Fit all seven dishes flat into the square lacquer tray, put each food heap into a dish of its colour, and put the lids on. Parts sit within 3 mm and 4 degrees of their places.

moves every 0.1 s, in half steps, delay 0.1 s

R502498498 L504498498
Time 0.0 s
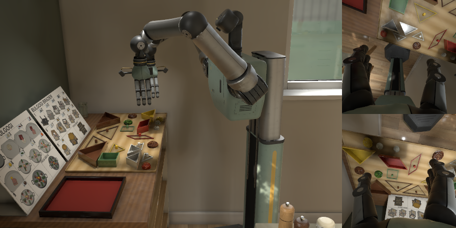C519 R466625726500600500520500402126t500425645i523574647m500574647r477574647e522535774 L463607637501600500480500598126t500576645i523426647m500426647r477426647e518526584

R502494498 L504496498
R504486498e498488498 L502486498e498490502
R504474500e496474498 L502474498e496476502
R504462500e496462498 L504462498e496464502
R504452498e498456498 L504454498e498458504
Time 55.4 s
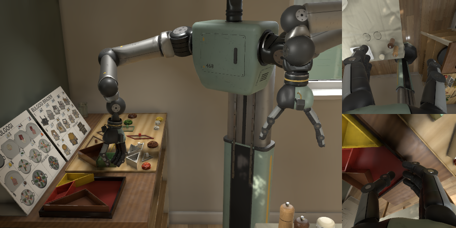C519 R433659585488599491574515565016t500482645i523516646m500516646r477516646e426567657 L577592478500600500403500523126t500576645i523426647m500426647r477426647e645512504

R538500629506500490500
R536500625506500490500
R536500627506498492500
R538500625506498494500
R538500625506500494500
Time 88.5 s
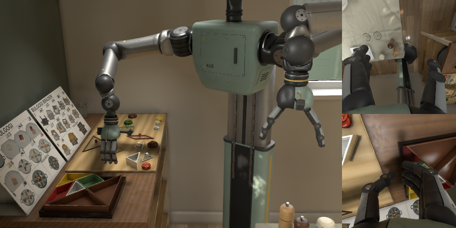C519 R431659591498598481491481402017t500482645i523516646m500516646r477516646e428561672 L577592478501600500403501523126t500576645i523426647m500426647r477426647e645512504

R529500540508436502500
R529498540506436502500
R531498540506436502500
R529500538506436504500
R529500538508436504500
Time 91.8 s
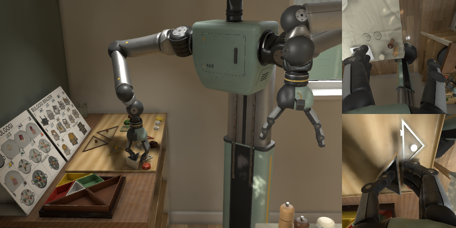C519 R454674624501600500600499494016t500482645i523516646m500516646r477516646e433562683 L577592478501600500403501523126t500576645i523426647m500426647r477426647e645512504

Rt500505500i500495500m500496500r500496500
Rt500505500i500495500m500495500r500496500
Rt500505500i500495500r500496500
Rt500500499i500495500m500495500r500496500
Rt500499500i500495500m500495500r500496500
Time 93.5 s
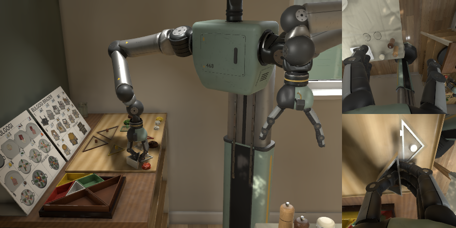C519 R454674624502600500600498494000t500492644i523507646m500508646r477508646e433562683 L577592478501600500403501523126t500576645i523426647m500426647r477426647e645512504

R500432496500494500500
R496418490500488500500
R482430468500466500500
R465452447500444500500
R457476437502436500500
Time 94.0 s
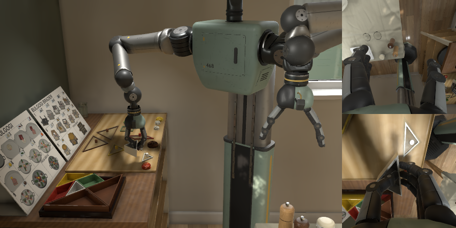C519 R451656619502600500599498513000t500492644i523507646m500508646r477508646e432557682 L577592478500600500403500523126t500576645i523426647m500426647r477426647e645512504

R457488439500434502500
R461496443500434502500e479504444
R465498447500434500500e481500444
R465496447500432500500
R465498449500434502500
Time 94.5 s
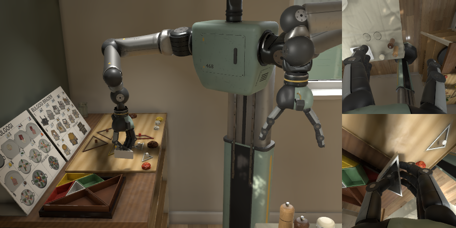C519 R440654602502600501572498569000t500492644i523507646m500508646r477508646e426558667 L577592478501600500403501523126t500576645i523426647m500426647r477426647e645512504

R463500447500436502500e487494440
R461502445500436500500e489490440
R461504445498444500500e491492444
R467510449498454500500e495502446
R471514460500466502500e497508452
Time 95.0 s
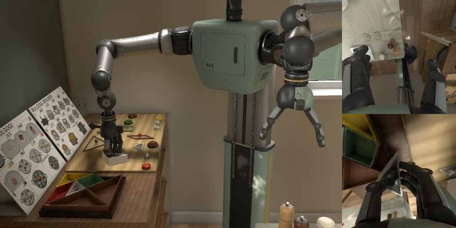C519 R429655587502600501523498597000t500492644i523507646m500508646r477508646e424557652 L577593478501600500403501523126t500576645i523426647m500426647r477426647e645512504

R482518472500478502500
R490516486
R496512496
R500510502
R500504502
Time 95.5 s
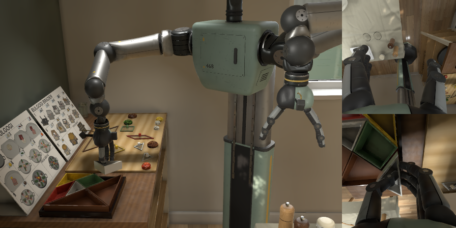C519 R426659581501600502509498600000t500492644i523507646m500508646r477508646e424559647 L577592478501600500403500523126t500576645i523426647m500426647r477426647e645512504

hold
hold
Rt500528482i500482491r500482491
R502498502
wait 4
R500508502504500498500
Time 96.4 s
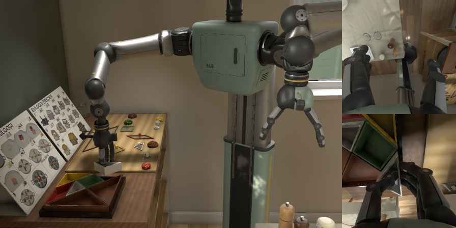C519 R426660581501600502509498600000t500492644i523507646m500507646r477508646e424559647 L577592478501600500403501523126t500576645i523426647m500426647r477426647e645512504

R500518502508502498500
R500524500508502498500
R500528500506500500500
R500528502
R502526504500500500500
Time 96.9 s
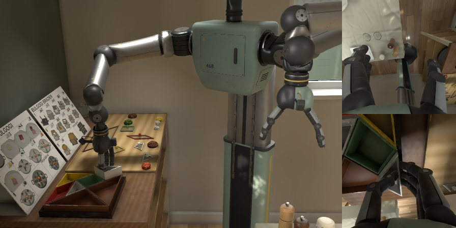C519 R425666581503600508510492599000t500492644i523507646m500507646r477508646e424563641 L577592477501600500403501523126t500576645i523426647m500426647r477426647e645512504

R502524504
R500522502
R500516502
R502512502
hold
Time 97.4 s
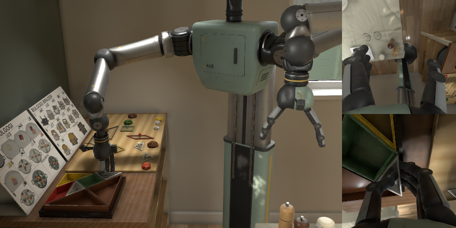C519 R425672581503600508510492599000t500492644i523507646m500507646r477508646e425565640 L577592478501600500403500523126t500576645i523426647m500426647r477426647e645512504

R502500500
hold
R502502502
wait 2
Rt500515492i500491496m500491496r500491496
R500500502t500501500i500499500m500499500r500499500
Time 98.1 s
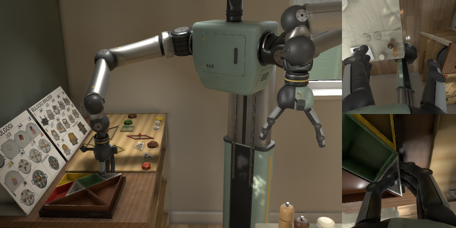C519 R425673581502600508510492599000t500492644i523507646m500507646r477508646e425566639 L577592478500600500403500523126t500576645i523426647m500426647r477426647e645512504

R500498502t500499500i500501500m500501500r500501500
R502498502
R502496502t500500499i500501500m500501500r500501500
R502492502i500501500m500501500
R500482502t500496500i500505500m500505500r500505500
R500474502t500494500i500506500m500505500r500505500
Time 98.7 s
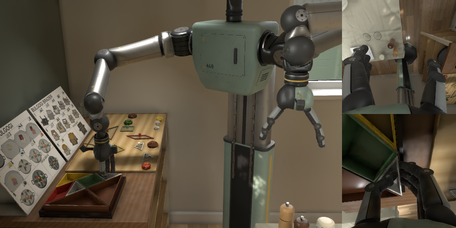C519 R425672581503600507510492599003t500489644i523509646m500510646r477510646e425565640 L577592478501600500403501523126t500576645i523426647m500426647r477426647e645512504

R502466502
R502462502
R500474502m500501500
Rm500501500
R500498502
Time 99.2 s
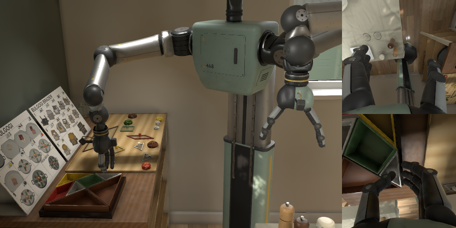C519 R426665581503600507510493599013t500484644i523515646m500514646r477515646e424562642 L577592478500600500403500523126t500576645i523426647m500426647r477426647e645512504

hold
Rt500499501i500501501r500501500
Rt500491504i500512503m500509503r500512503
Rt500473506i500540505m500527505r500540505
Rt500456504i500566495m500546503r500566495
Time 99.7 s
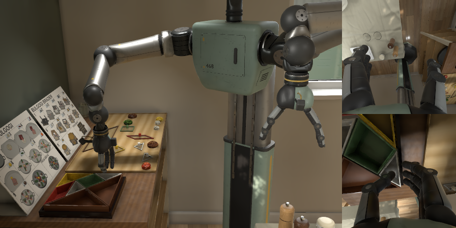C519 R425665581503600507510492599018t500481646i523518648m500517647r477518647e424562642 L577592478501600500403501523126t500576645i523426647m500426647r477426647e645512504

Rt500452497i500570481m500548497r500570481
Rt500464494i500547479m500533494
Rt500479494m500516495r500523486
Ri500510492m500506498r500510492
Rt500495498
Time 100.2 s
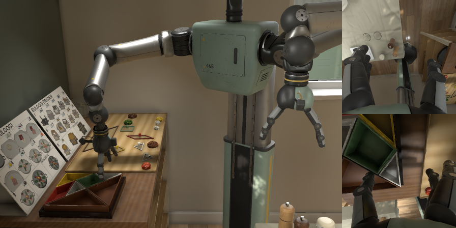C519 R425665581503600507510492599126t500428646i523598633m500572647r477600632e424562642 L577592478501600500403500523126t500576645i523426647m500426647r477426647e645512504

R502496504t500499499m500498500
R506484516500502500500t500504499m500494500
R510474532500504500500t500507500m500491500
R519474562500506500500t500510500m500490500
R527482588498508500500t500510500m500490500
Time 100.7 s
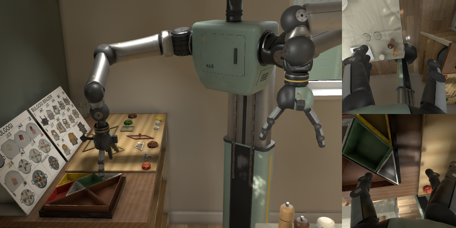C519 R427661586503600507512492599117t500431645i523602630m500565647r477601630e424560650 L577593477501600500403500523126t500576645i523426647m500426647r477426647e645512504

R534492607498510500500t500509500m500490500
R538496619498512498500t500507500m500489500e520484610
R540498623498514498500t500506500m500489500e530482616
R538500623498516500500t500506500m500489500e540480615
R540500623500516500500t500507500m500489500
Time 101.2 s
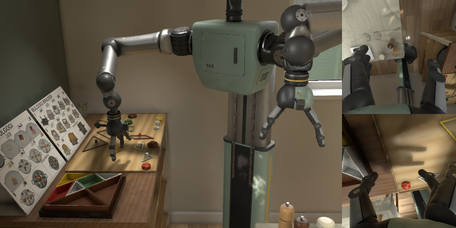C519 R436659617503600505523494597088t500443646i523602630m500549647r477602630e431555681 L577592478500600500403500523126t500576645i523426647m500426647r477426647e645512504

R540498621498518500500t500508499m500489500
R540500621498518500500t500509499m500488500
R538500623498518500500t500509500m500489500
R538498621498518500500t500509500m500495500
R540498623498520500500t500509500m500496500e609454590
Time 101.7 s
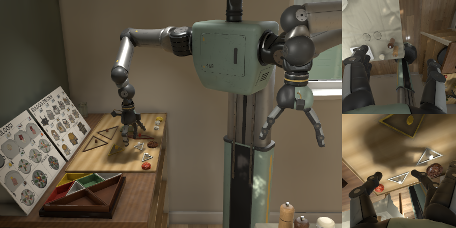C519 R446659647502600504537496593064t500453645i523602630m500534647r477602630e448548706 L577592478501600500403500523126t500576645i523426647m500426647r477426647e645512504

R540500619498520500500t500509500e617456578
R540500619498518502500t500510500e621452564
R538500623498518502500t500503500m500494499e617452546
R538500621498518502500t500513497i500496503m500478493r500499501e615454534
R540500621498516500500t500502500i500501499m500501500r500501499e600456520
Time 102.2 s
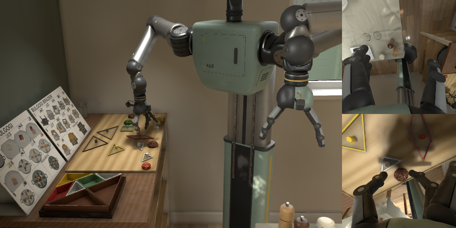C519 R457659685502600501555498584045t500464645i523602630m500527646r477602630e487532728 L577592478500600500403500523126t500576645i523426647m500426647r477426647e644512504

R540500621500516500500t500502500i500501499m500503501e556436499
R540500625500516502500t500500501m500511503e510420480
R536502619500514502500i500501499r500502498e480432472
R534508609500510502500e468458476
R527514592500508502500
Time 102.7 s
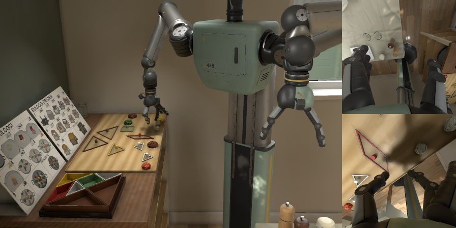C519 R467660715501600500565499576042t500469645i523602629m500528647r477601631e491517725 L577592478500600500403500523126t500576645i523426647m500426647r477426647e644512504

R519520568
R515526544500504500500
R510524522500502500500
R502516506
R500510500
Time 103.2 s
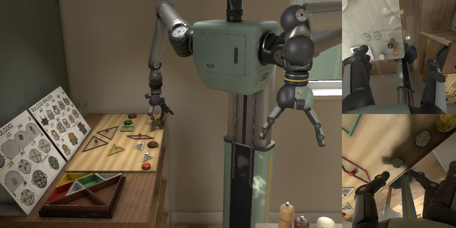C519 R472665731500600500568500573042t500469645i523602629m500529647r477601631e489520725 L577592478500600500403500523126t500576645i523426647m500426647r477426647e644512504

R500506500
hold
R502500500
hold
hold
hold
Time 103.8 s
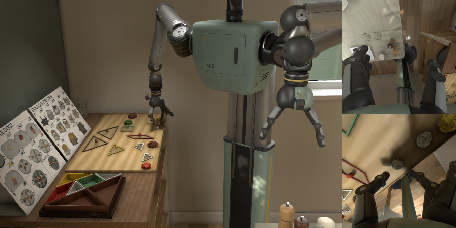C519 R472667731500600500568500573042t500469645i523602629m500529647r477601631e489521726 L577592478501600500403501523126t500576645i523426647m500426647r477426647e644512504

hold
hold
R500500500
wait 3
R496510500
R490520500
R490528500
R496532502
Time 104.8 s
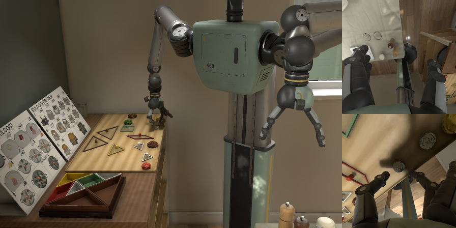C519 R470671731500600500568500573042t500469645i523602629m500529647r477601631e486525726 L577592478501600500403501523126t500576645i523426647m500426647r477426647e644512504

R498526502
R500518502
R504512500
R502508500
R502504500e508506504
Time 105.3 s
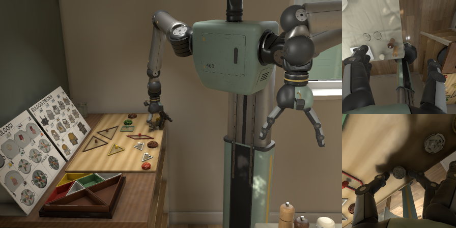C519 R470677731500600500569500573042t500469645i523602629m500529647r477601631e484530727 L577592478501600500403501523126t500576645i523426647m500426647r477426647e644512504

R502502500e504504502
Re500500500
R500500500
hold
hold
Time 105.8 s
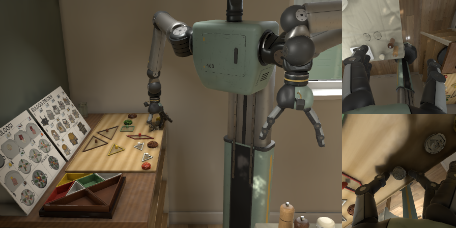C519 R470677731500600500569500573042t500469645i523602629m500529647r477601631e485531727 L577592478501600500403501523126t500576645i523426647m500426647r477426647e644512504

Rt500508500i500501499m500492500r500504496
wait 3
Rt500502500
Rt500503499m500497499
Rt500504499m500496498
Rt500505499m500495498
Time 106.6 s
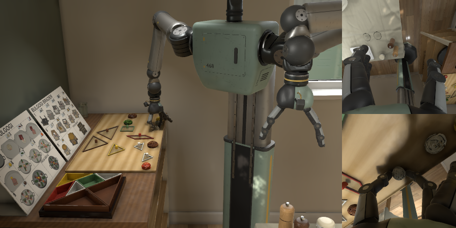C519 R470677731500600500569500573028t500476645i523603628m500522647r477602630e485531727 L577592478501600500403501523126t500576645i523426647m500426647r477426647e644512504

Rt500506499m500494498
Rm500493499
hold
hold
R502478500
